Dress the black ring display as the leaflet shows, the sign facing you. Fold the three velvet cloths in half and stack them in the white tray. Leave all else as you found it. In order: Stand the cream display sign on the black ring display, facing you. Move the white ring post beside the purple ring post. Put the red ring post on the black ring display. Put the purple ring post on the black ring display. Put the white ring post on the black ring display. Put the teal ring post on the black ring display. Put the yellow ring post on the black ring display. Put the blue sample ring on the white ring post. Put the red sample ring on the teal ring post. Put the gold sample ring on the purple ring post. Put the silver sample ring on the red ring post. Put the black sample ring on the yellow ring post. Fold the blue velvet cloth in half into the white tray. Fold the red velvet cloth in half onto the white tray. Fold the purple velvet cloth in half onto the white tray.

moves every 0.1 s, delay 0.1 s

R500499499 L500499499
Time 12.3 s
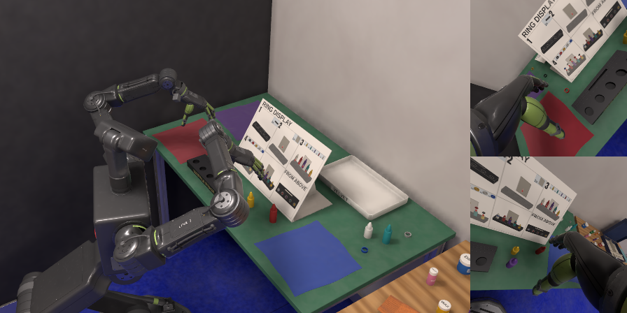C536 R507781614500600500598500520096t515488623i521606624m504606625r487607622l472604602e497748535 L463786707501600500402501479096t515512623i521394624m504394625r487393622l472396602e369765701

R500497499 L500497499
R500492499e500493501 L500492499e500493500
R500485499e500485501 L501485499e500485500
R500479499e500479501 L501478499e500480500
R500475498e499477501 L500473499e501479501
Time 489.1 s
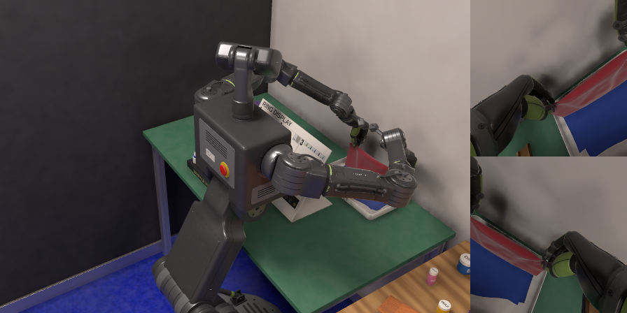C536 R647797643492599507582503558000t517539624i522553624m504550621r488555622l473557609e615741550 L620796687497600500413497451000t518461625i521447624m504450622r487445622l472443609e530720695

R505501503 L504501503501500498500
R503503502501500499500 L503503502e505502496
R501505501 L502504501
R499506500 L500505500
R498506499 L498506499
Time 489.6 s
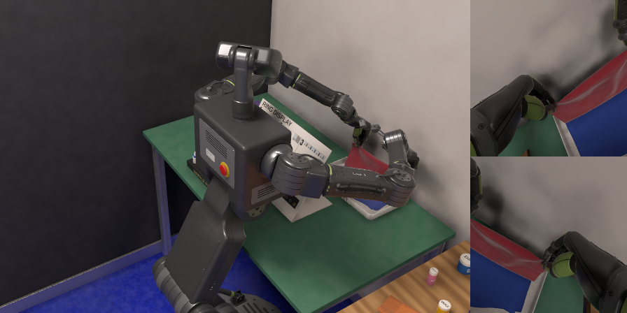C536 R650799645494599509582500557000t517539624i522553624m504550621r488555622l473557609e615742552 L622797689499600501413500451000t518461625i521447624m504450622r487445622l472443609e531721694

R497506499499500500500 L496507498
R495506497499500501500 L494507497500500501500
R493506496499500502500 L493507496499500502500
R492506495499500502500 L492506495499500502500
R492506495498500502500 L492506495499500502500
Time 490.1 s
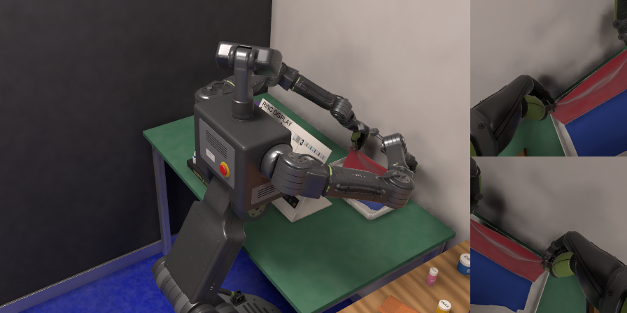C536 R648803644492599508582502557000t517539624i522553624m504550621r488555622l473557609e614744551 L621802688498600501413498451000t518461625i521447624m504450622r487445622l472443609e531724694

R492507495498500502500 L492506495498500503500
R491508495498500503500 L491507495498500503500
R490509494498500504500 L490508495498500504500
R490509493497500504500 L489510494498500504500
R490509493497500503500 L490509493498500504500
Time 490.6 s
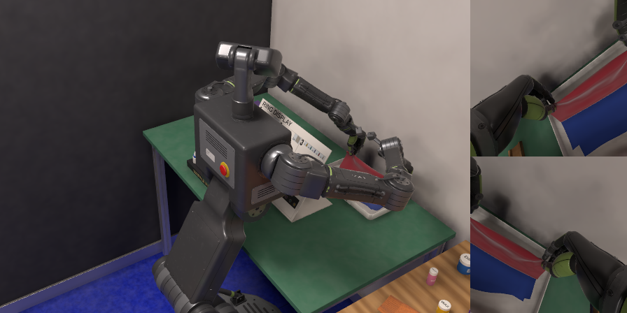C536 R644807641487599504582508557000t517539624i522553624m504550621r488555622l473557609e614746550 L616806685492600498413492451000t518461625i521447624m504450622r487445622l472443609e531725695

R490508494497500503500 L490509493498500504500
R492507495498500503500 L492507495498500503500
R494505497499500502500 L494505497499500502500
R496502498499500501500 L496501498499500501500
hold
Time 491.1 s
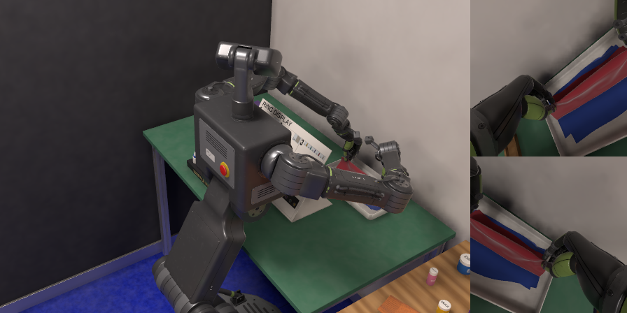C536 R640812638482598500581515557000t517539624i522553624m504550621r488555622l473557609e613747550 L612811683486599494414485452000t518461625i521447624m504450622r487445622l472443609e530727695

hold
L499499500
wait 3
R497501498500500501500 L497501498500500501500
R495503497499500502500 L495503497e502499498
R493506496499500502500 L493506495499500502500
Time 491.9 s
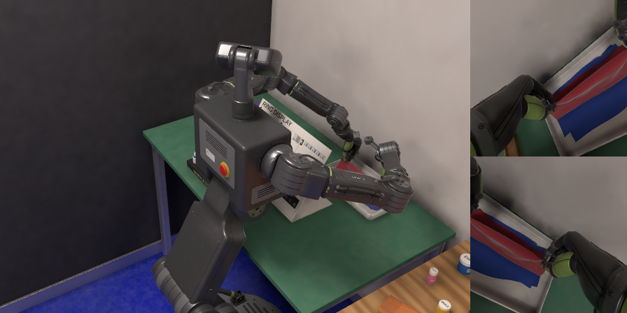C536 R639812638481598499581516557000t517539624i522553624m504550621r488555622l473557609e613747550 L612811682485599494414484452000t518461625i521447624m504450622r487445622l472443609e530728695

R492507495498500502500 L491507495498500503500
R491508494498500503500 L490508494498500504500
R490508494498500503500 L490508495498500504500
R490508494498500503500 L491508494498500503500
R491508494497500503500 L491507495498500503500
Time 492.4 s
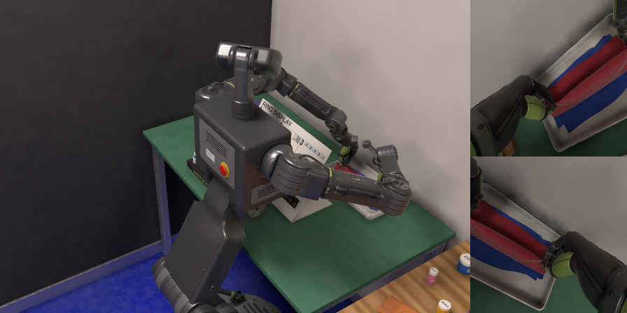C536 R635817636476597496580522556000t517539624i522553624m504550621r488555622l473557609e613749549 L607816679479597491415477453000t518461625i521447624m504450622r487445622l472443609e531729694

R491508494497500503500 L490507494498500503500
R491507495498500503500 L491507494498500503500
R491506495498500503500 L491507494499500503500
R492506495498500503500 L491506495499500503500
R491506495498500503500 L491506495498500503500
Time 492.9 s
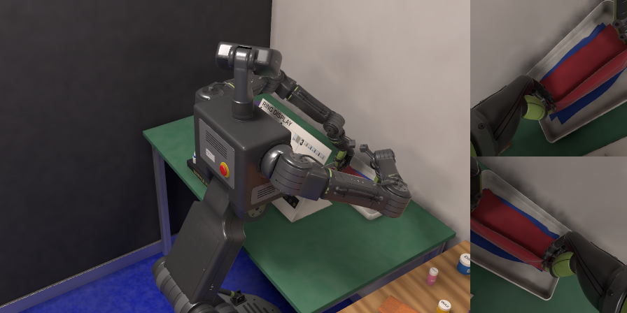C536 R631821633471595492579529555000t517539624i522553624m504550621r488555622l473557609e612750549 L603820677474596487416471453000t518461625i521447624m504450622r487445622l472443609e530731694

R491506495498500503500 L492506495498500503500
R493505496 L493505496499500502500
R495503497499500501500 L494503497499500502500
R497501498 L496501498
hold
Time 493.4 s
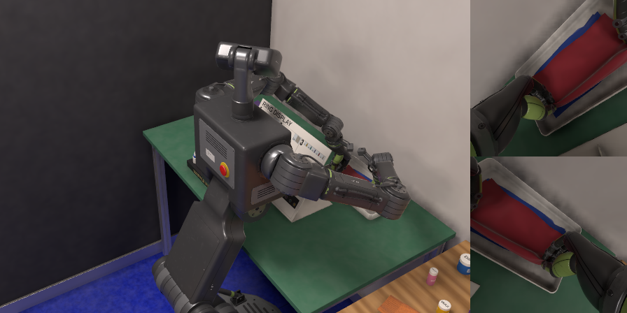C536 R627825630467594489577534554000t517539624i522553624m504550621r488555622l473557609e612752548 L599823674469594485418466454000t518461625i521447624m504450622r487445622l472443609e530733694

hold
hold
R497499498t498485500i499517501m500521505r500514500l500513500 L498499499t497514499i500484501m500483503r500489500l500488500
R496499497t497482500i498520501m501524505 L496499498t496518499i500480501r500490499
R495499497m501518504l500510500 L495499497m500486502
R495498498t500495500i500504500m500503500l500504500 L495498497t499505500i500496501m500495501r500494500l500496500
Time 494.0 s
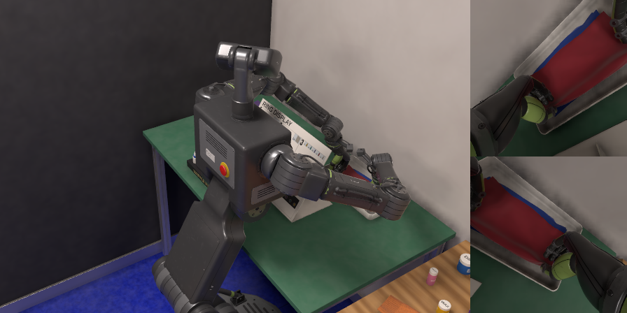C536 R626825630466594489577534554022t515529624i521566625m504566625r488566622l473567609e612752548 L598824674469594485418465454020t516470624i521435625m504437624r487437622l472434609e530733695

Rt501501500i501497500 Li500502500l500498500
R498499499t501503500m499497499
Rt500502500 Lt500498500i500502500
Rm500499500
hold
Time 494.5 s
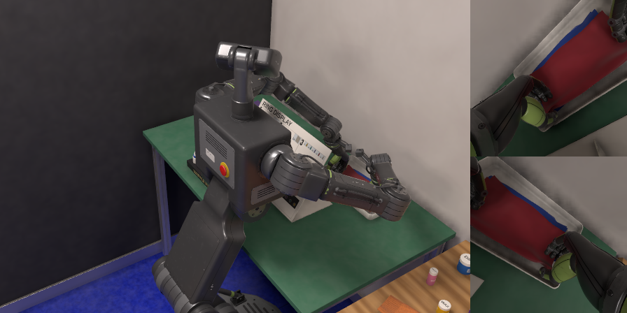C536 R625825629466594489577534554028t515525624i521568625m504569625r488569622l473570609e612752547 L597823673469594485418466454028t515475624i521432625m504432625r487431622l472429609e529733695

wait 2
R499496499 L498497499
R499493499 L499494500e500495500
R500489500e500500500 L499489500e501492500
R500486500 L499486500
R500482500 L501481501501500499500
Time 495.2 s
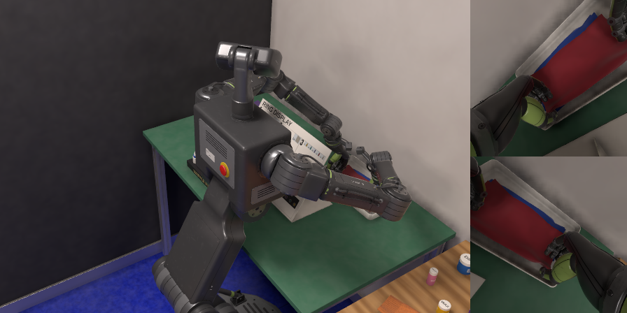C536 R625822629466594489577534554028t515525624i521568625m504568625r488569622l473571609e612751546 L597820673469594485418466454028t515474624i521432625m504432625r487431622l472429609e529731695

R502475502501500498500 L503476502501500498500
R504471503502500497500 L504471503501500497500
R505469503502500497500 L504469503502500497500
R505469503502500497500 L505468503502500497500e498482502
R505469503502499497500 L505469503502500497500e498482501
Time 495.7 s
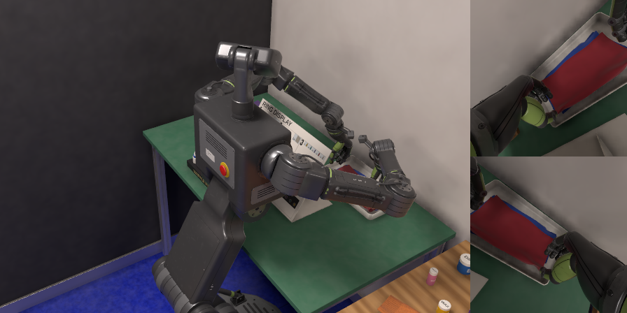C536 R627808631470595492579530554028t515525624i521568625m504568625r488569622l473571609e614746545 L600807675473596487417471453028t515474624i521432625m504432625r487431622l472429609e527724697

R504474502502499498500 L504475503501500498500e498487501
R502482502501500499500 L503482502501500498500
R500490501 L501490501
hold
hold
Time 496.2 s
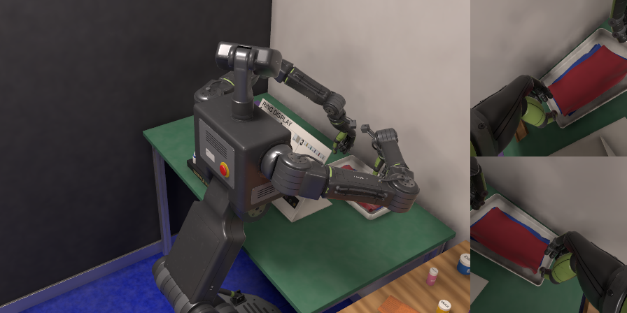C536 R629799632473596494579526555028t515525624i521568625m504568625r488569622l473571609e615741544 L602797676477597489416474453028t515474624i521432625m504432625r487431622l472429609e526717698

hold
R500492500501500499500t500491500i500509500m500509500r500509500l500509500 L499491501t500513500i500488500m500488500r500489500l500487500
R500483500501500498500 L500482502501501498500t500524500i500476500m500478500r501482501l500481500
R500472500502501497500 L500472504502501497500t501531500i500467499m500470500r500470501l500475496
R500465501502501497500 L500466505502501497500m500476500l501483495
R501462501502501497500l500501500 L501462505501501497500t500514499r500484498l500488495e493480501
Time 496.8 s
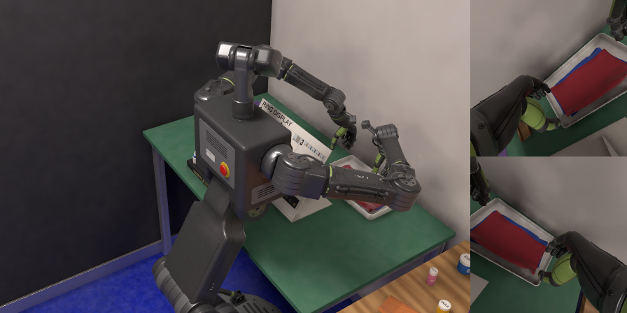C536 R630792632475597495580523555045t515517624i521577625m504577625r488578622l472579609e616739544 L602791677479597491415477453073t515497625i521407626m504410626r488411623l472409608e524714699

R501462501502501497500 L501462505501501497500e493481501
R501462501502501497500 L502462506502501496500e492484501
R501463501502501497500 L502462506502501496500r500499500e492485501
R500463500502502496500 L502462506502502496500
R499462500503503496500 L502462507502503496500
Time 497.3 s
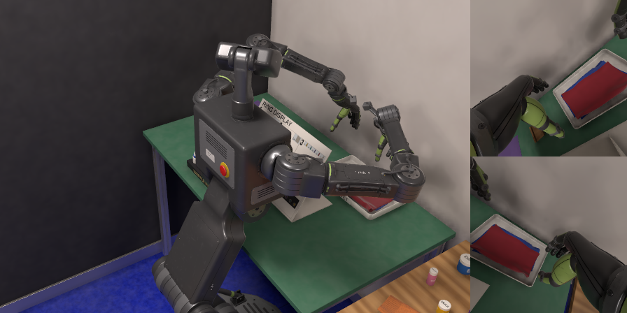C536 R631773633481598500582517555046t515516624i521577625m504577625r488578622l472580609e617730543 L604771680485599494412484454096t515511624i521396625m504396626r488395621l472399604e519704700

R499463501503503495500 L503463507503504495500
R499462501503504495500 L504463508503504495500
R497462501503505495500 L504463508502504495500
R497464500503505495500 L504465508502504494500e493489499
R498471500502504495500 L503471506502504495500
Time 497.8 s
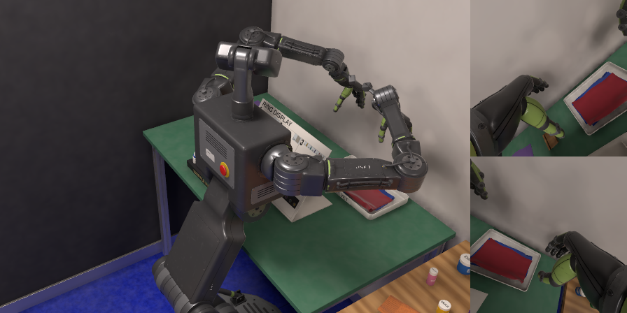C536 R632753634490599506587506549046t515516624i521577625m504577625r488578622l472580609e617721544 L606751685494600499408494460096t515511623i521396625m504396626r488395622l472399604e514698701

R498478499502503496500 L502479505502503497500
R499488499 L501488502
hold
L499499499500500499500
hold
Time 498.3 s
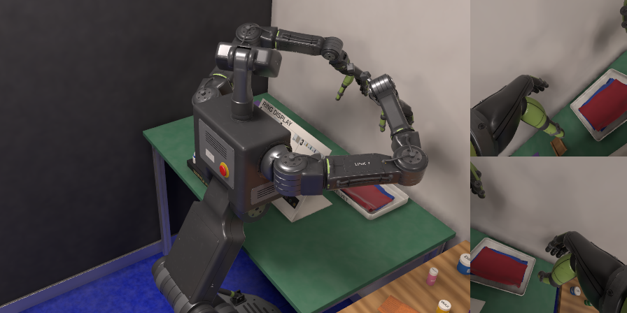C536 R631744634495599509589500545046t515516624i521577625m504577625r488578622l472580609e617717544 L608742687499600502407500464096t515511623i521396625m504396626r488395622l472399604e512695701

R498499500
hold
L499499499
B499502502
B495509509
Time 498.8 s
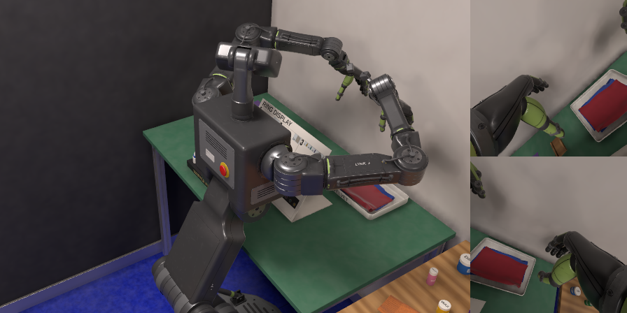C536 R631744634495599509589500545046t515516624i521577625m504577625r488578622l472580609e617717545 L608742687500600502407500464096t515511623i521396625m504396626r488395622l472399604e511695701

B490520520
B484530530
B479539539
B474547547
B471553553
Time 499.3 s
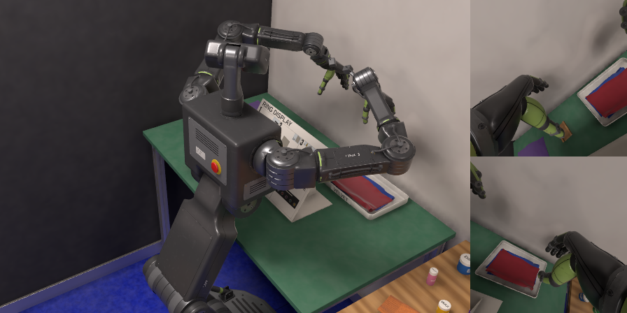C536 R615744651494599509585500553046t515516624i521577625m504577625r488578622l472580609e608717561 L587743702499600502410500456096t515511623i521396625m504396626r488395622l472399604e489695708

B469556557
B468557558
B467557559
B468556557
B471553554
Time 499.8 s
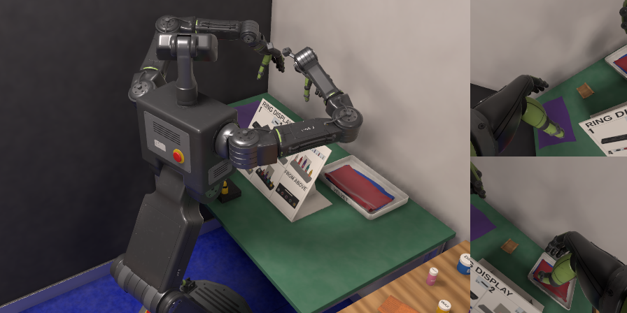C536 R567744689493599507572500569046t515516624i521577625m504577625r488578622l472580609e579717598 L529742732499600501421500439096t515511623i521396625m504396626r488395622l472399604e433695717

B474547548
B478540541
B483532532
B488523523
B493512512
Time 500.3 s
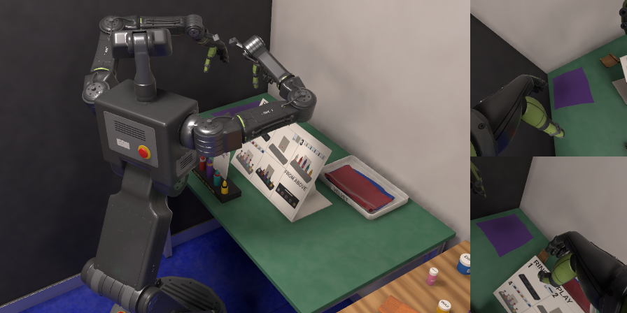C536 R523743710492600506560500580046t515516624i521577625m504577625r488578622l472580609e551717623 L478742747500600501433501426096t515511623i521396625m504396626r488395622l472399604e387695716

hold
hold
hold
hold
hold
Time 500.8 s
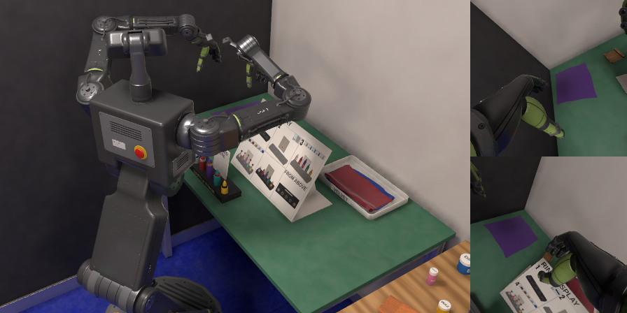C536 R519744712491599506558500581046t515516624i521577625m504577625r488578622l472580609e548717626 L474743748499600501434500425096t515511623i521396625m504396626r488395622l472399604e382695715

hold
hold
hold
hold
hold
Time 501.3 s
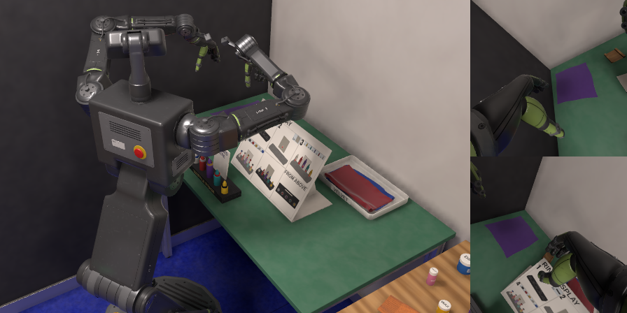C536 R518744712492599506558500582046t515516624i521577625m504577625r488578622l472580609e547717626 L472742748499600501434500425096t515511623i521396625m504396626r488395622l472399604e381695715

L501505500500501500500
L503514502
L507525505499502501500
L509533506498504501500
L510537507498504501500
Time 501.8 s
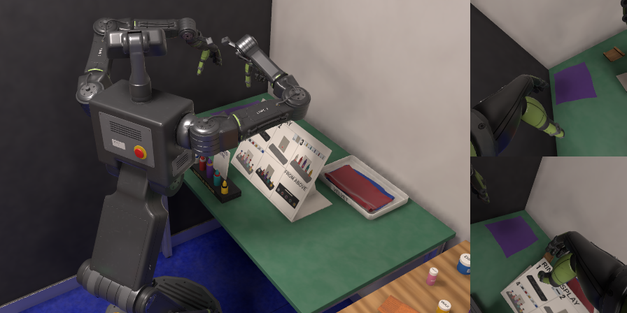C536 R518744712491599506558500582046t515516624i521577625m504577625r488578622l472580609e547717626 L475748749498600500433499426096t515511623i521396625m504396626r488395622l472399604e383698716

L510537507499504501500e515518504
L510536506499504501500
R499498498 L510535505499504501500
L510535506499503501500
L510536507499503500500
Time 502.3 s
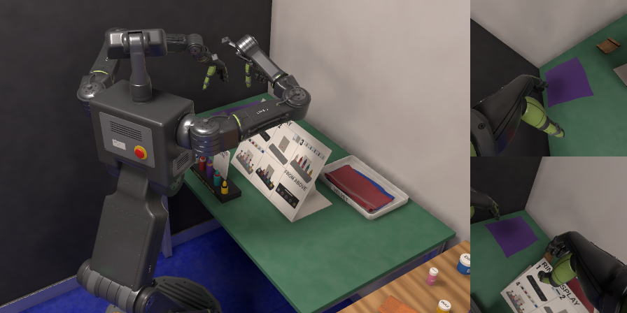C536 R518744712491599506558500582046t515516624i521577625m504577625r488578622l472580609e547717626 L480769753496600497427495431096t515511623i521396625m504396626r488395622l472399604e391709719

L509536507499504500500
L508535506499504501500e518523499
L506534505e517520498
L504533505e515519498
L502533504
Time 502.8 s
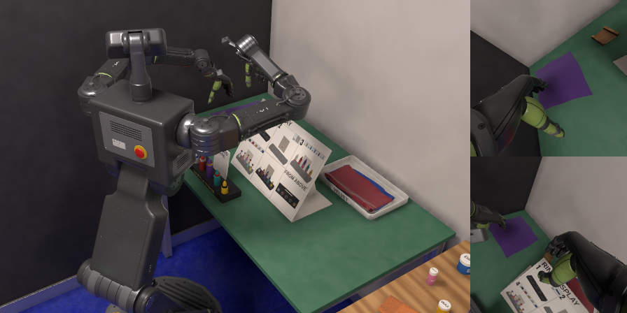C536 R518744712491599506558500582046t515516624i521577625m504577625r488578622l472580609e547717626 L486788757494600495424492436096t515511623i521396625m504396626r488395622l472399604e399721719

L502531504
L501531505
L501532505
L501532504
L501531504
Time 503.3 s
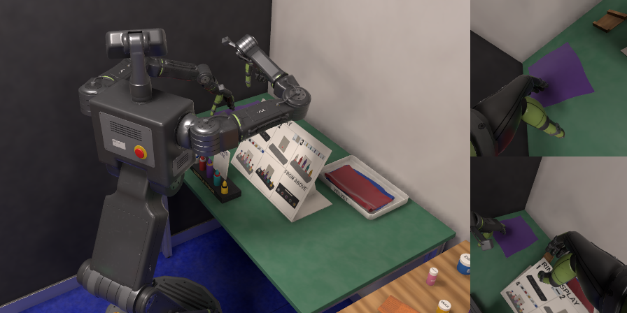C536 R518744712491599506558500582046t515516624i521577625m504577625r488578622l472580609e547717626 L487806761494600495424492436096t515511623i521396625m504396626r488395622l472399604e405732717

L501527503
L500524502
L500518501
L499514499
L499510499
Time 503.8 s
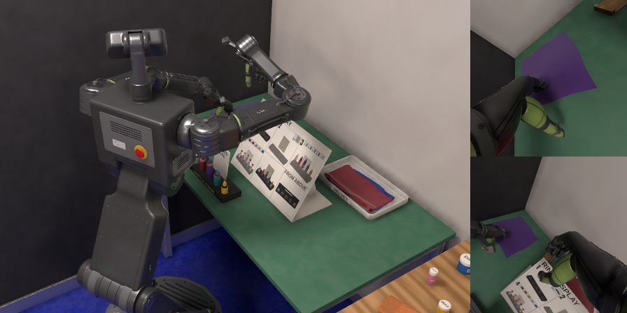C536 R518744712491599506558500582046t515516624i521577625m504577625r488578622l472580609e547717626 L488821763494600495424492436096t515511623i521396625m504396626r488395622l472399604e411743713

L499508498
L499505498
L498504499
L499503498
L499502498
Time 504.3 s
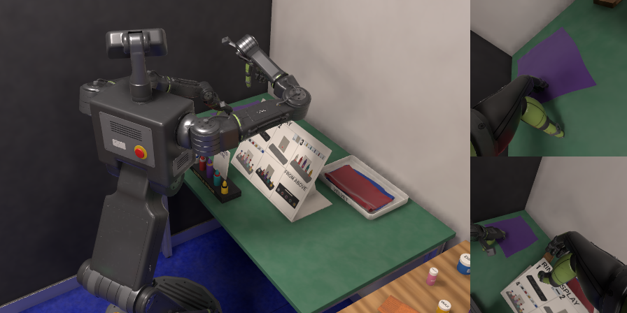C536 R518744712491599506558500582046t515516624i521577625m504577625r488578622l472580609e547717626 L488826763494600495424493436096t515511623i521396625m504396626r488395622l472399604e413747711

hold
Lm501498500
hold
hold
L498500497
L497501497
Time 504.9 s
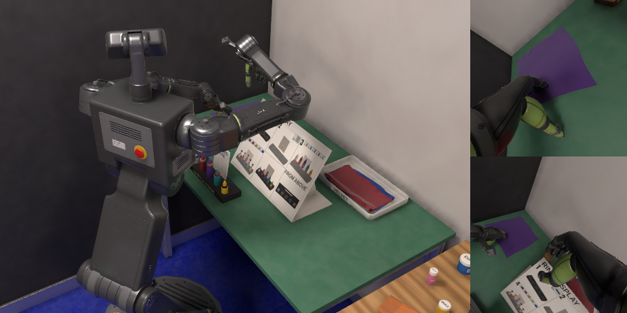C536 R518744712491599506558500582046t515516624i521577625m504577625r488578622l472580609e547717626 L488826763495600496424493435096t515511623i521396625m504397626r488395622l472399604e413748711

L495501495m501498499
L491501492e492495505
L488501490e488492507
L487500489
L486500489m500504501
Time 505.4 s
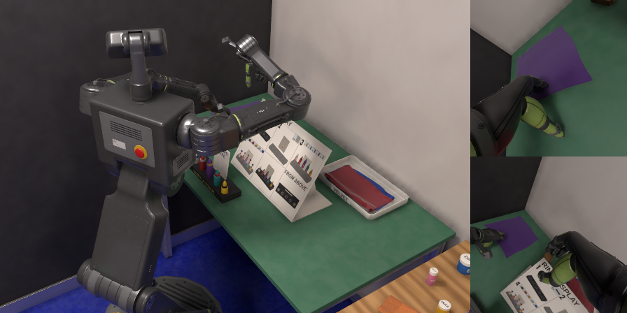C536 R518744712491599506558500582046t515516624i521577625m504577625r488578622l472580609e547717626 L485827761495600496424494436096t515511623i521396625m505391624r488395622l472399604e409745713

L486500489m500505502
L488500491m499506502
L491500493m499508502
Lm499508502
Lm500508502
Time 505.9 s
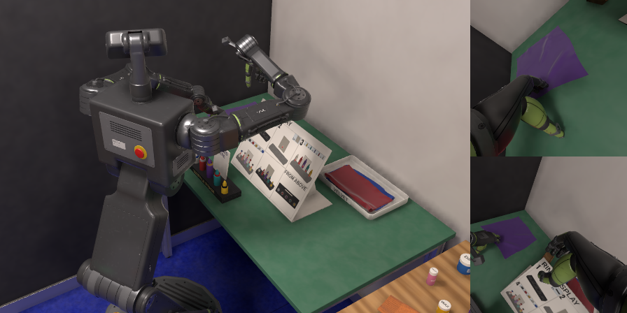C536 R518744712491599506558500582046t515516624i521577625m504577625r488578622l472580609e547717626 L480827757495600496424494436096t515511623i521396625m504392625r488395622l472399604e402742716

Lm500509502
hold
L496501497m500509501
L495501496m500509501
L493501495
L491501493
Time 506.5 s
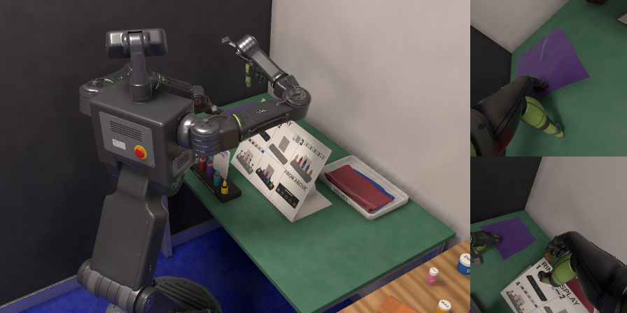C536 R518744712491599506558500582046t515516624i521577625m504577625r488578622l472580609e547717626 L480826757495600496424494436096t515511623i521396625m504396625r488395622l472399604e401742716

L489501491
L488501491
L488501491
L489501492e495497502
L492501494
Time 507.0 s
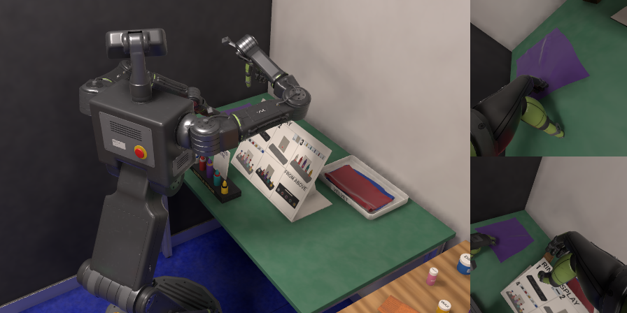C536 R518744712491599506558500582046t515516624i521577625m504577625r488578622l472580609e547717626 L475826753495600496424494436096t515511623i521396625m504396625r488395622l472399604e396740718

L495501496m500506500
Lm500505500
hold
Lm500503501
L497501498
L495501496m500503501
L492501494m500503501
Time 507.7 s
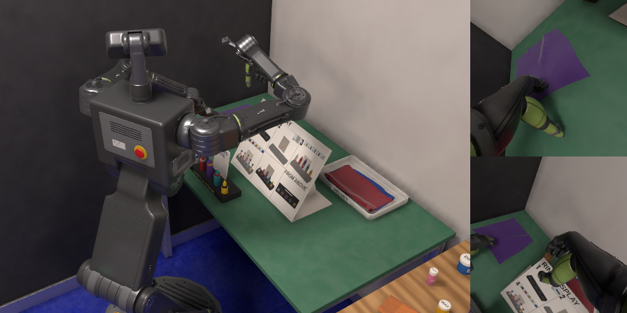C536 R518744712491599506558500582046t515516624i521577625m504577625r488578622l472580609e547717626 L474826752495600496424494436096t515511623i521396625m504397625r488395622l472399604e395739718

L487501490
L484501488
L483501487
L483501487
L483501487
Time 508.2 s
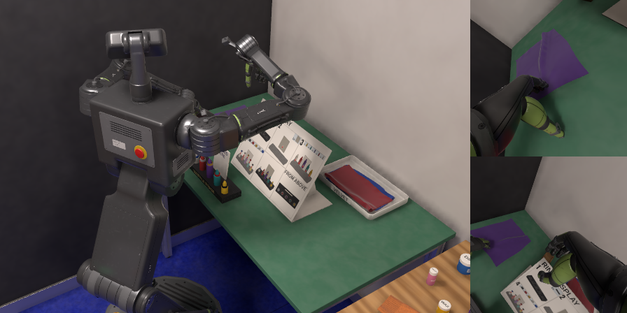C536 R518744712491599506558500582046t515516624i521577625m504577625r488578622l472580609e547717626 L469826748495600497424494436096t515511623i521396625m504395625r488395622l472399604e388738719

L483501487
L483501487
L483501486e487498500
L483501487m500505500e488496500
L483501487e487499499
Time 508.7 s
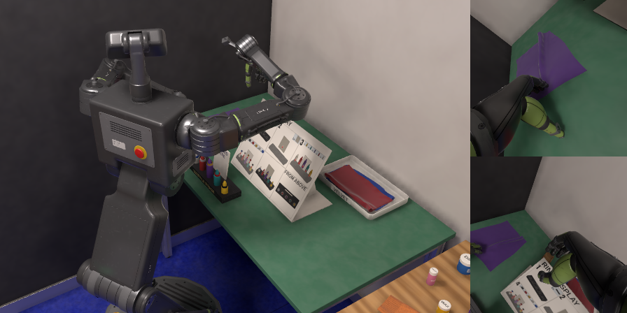C536 R518744712491599506558500582046t515516624i521577625m504577625r488578622l472580609e547717626 L461826742495600497424494436096t515511623i521396625m504395625r488395622l472399604e379738719

L483501487
L484501487499500500500
L484501487
L484500487m500504501
L484500487
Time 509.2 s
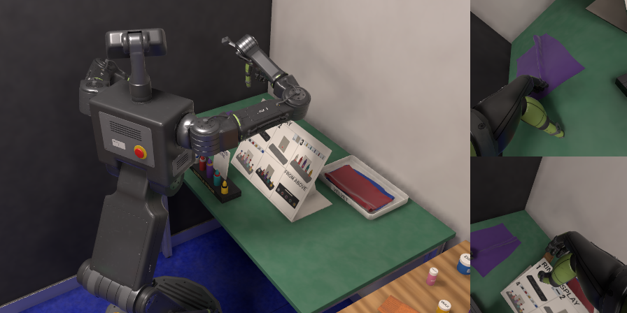C536 R518744712491599506558500582046t515516624i521577625m504577625r488578622l472580609e547717626 L453827736495600496424494436096t515511623i521396625m504396625r488395622l472399604e370738718

L484500488
L487500490m500503501
L490500492
hold
hold
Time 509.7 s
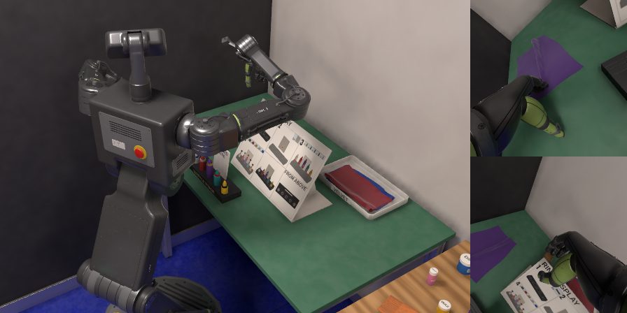C536 R518744712491599506558500582046t515516624i521577625m504577625r488578622l472580609e547717626 L446827731495600496424494436096t515511623i521396625m504396625r488395622l472399604e363739717

L499501498
hold
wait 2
R496502505499500500500t500489500i500511500m500511500r500511500l500510500
R491507512498500499500t500477500i500523500m500520501r500520499l500517497
R486513520497500499500t500477500i500524500m500522501r500520500l500518494
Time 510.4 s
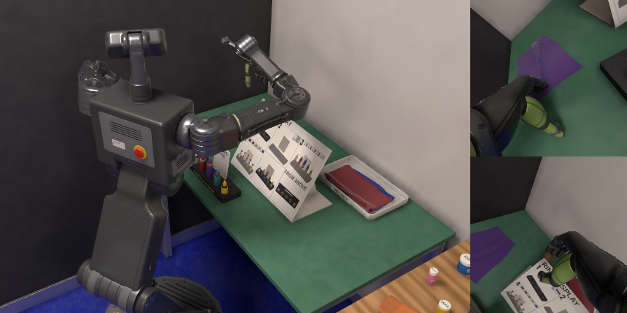C536 R518744713491599505558501582051t515514624i521580625m504580625r488581622l472583610e547717627 L446827731495600496424494436096t515511623i521396625m504395625r488395622l472399604e363739716

R483518526497500498500t500484499m500516500r500513499l501510496
R481520528497499498500r500508500l500507496
R481520528496499498500r500505500
R482520527496500498500r500503500 Lm500505500
R483521526497500499500
